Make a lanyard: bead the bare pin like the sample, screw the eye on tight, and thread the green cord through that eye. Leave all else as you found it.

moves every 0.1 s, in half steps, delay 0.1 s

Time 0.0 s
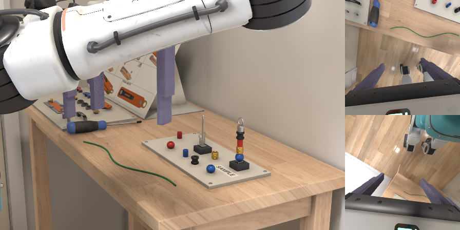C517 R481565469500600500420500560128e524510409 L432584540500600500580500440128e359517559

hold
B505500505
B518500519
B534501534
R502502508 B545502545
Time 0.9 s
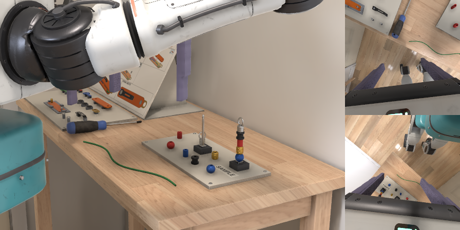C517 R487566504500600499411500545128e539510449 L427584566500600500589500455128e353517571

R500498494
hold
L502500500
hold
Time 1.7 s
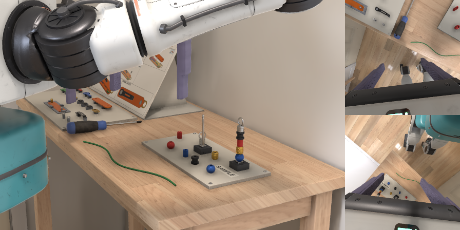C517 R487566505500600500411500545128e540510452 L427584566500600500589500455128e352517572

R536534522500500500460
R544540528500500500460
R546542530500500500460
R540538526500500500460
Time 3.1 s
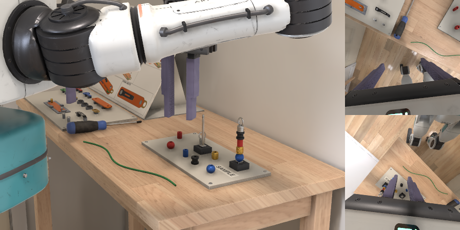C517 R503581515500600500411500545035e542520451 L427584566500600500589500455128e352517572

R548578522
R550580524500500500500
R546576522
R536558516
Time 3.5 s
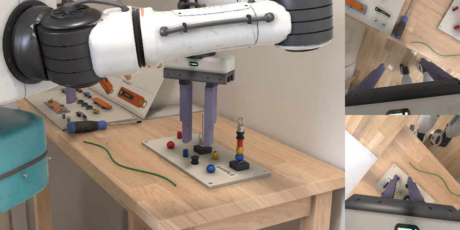C517 R512596519500600500411500545035e543525451 L427584566500600500589500455128e352517572

R522536510
R510516506
hold
hold
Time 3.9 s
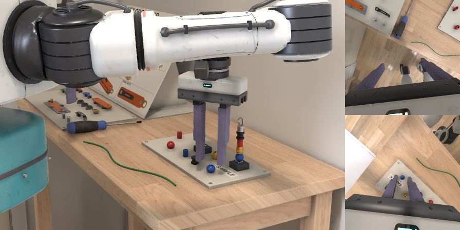C517 R518605522500600500411500545035e543529452 L427584566500600500589500455128e352517572

hold
hold
R500510500
R500520500
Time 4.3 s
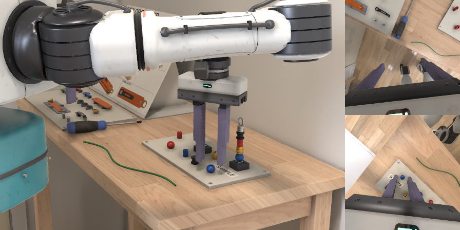C517 R518605522500600500411500545035e543529452 L427584566500600500589500455128e352517572

R502524502
R502520502
hold
hold
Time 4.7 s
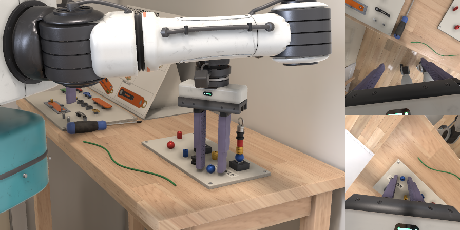C517 R518610522500600500411500545035e543530452 L427584566500600500589500455128e352517572

R500500500500500500465
hold
hold
hold
hold
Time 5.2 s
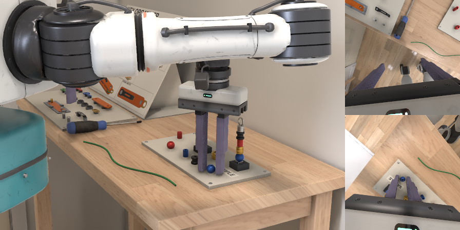C517 R518610522500600500411500545017e543530452 L427584566500600500589500455128e352517572

hold
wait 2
R498478506
R498456514
R496444538
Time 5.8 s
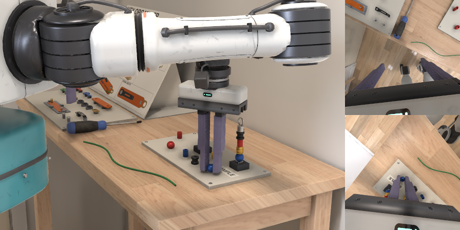C517 R518608522500600500411500545016e543530453 L427584566500600500589500455128e352517572

R496438562e486468558
R494436576
R494436580
R494448578
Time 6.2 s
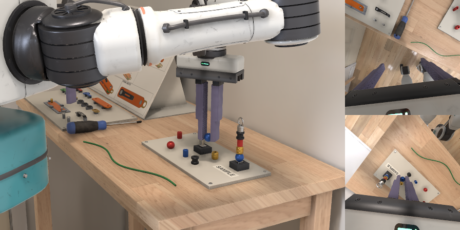C517 R517595535500600499411500545016e540524464 L427584566500600500589500455128e352517572

R494460576
R496478558
R498492540
R500500518
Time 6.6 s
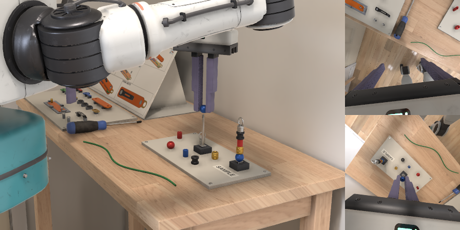C517 R515586550500600499411500545016e534520478 L427584566500600500589500455128e352517572

hold
R500500500
hold
R500502500
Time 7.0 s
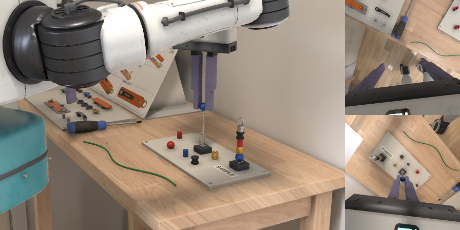C517 R515586553500600500411500545016e533520480 L427584566500600500589500455128e352517572

R500510500
R500516502
R500520502
R500522500
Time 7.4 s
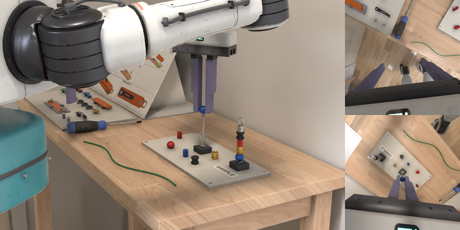C517 R515588553500600500411500545016e533521480 L427584566500600500589500455128e352517572

R500534498
R500548500
R500556502
R500558500
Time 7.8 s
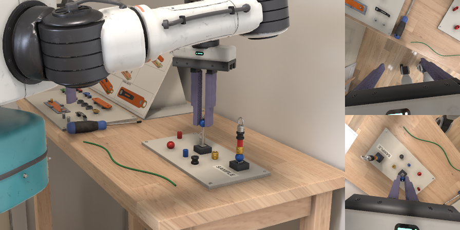C517 R515597553500600500411500545016e533525480 L427584566500600500589500455128e352517572

R500546500
R500532500502500500519
R500516500
hold
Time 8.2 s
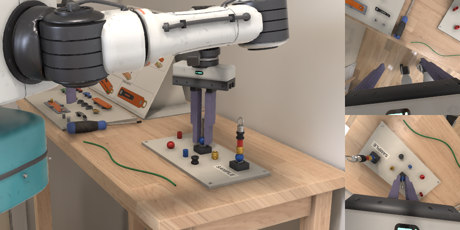C517 R515606553500600500411500545016e533529481 L427584566500600500589500455128e352517572

hold
hold
hold
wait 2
R500478500500500500496e500484498
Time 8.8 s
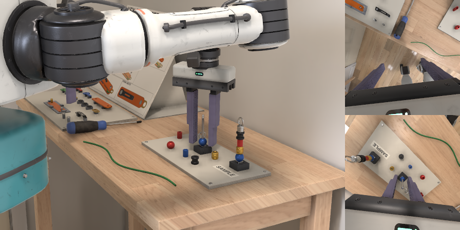C517 R515606553500600500411500545035e534529480 L427584566500600500589500455128e352517572

R500454500e498470500
R500430500e498468498
R502418496e498466496
R510422480
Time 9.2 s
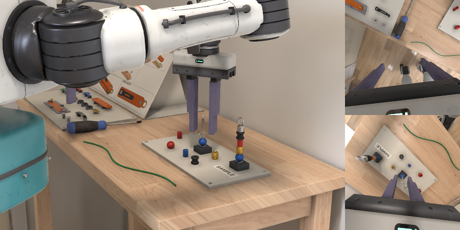C517 R515597553500600501411500545035e533525480 L427584566500600500589500455128e352517572

R520446462
R526500452
R524554454
R514582472
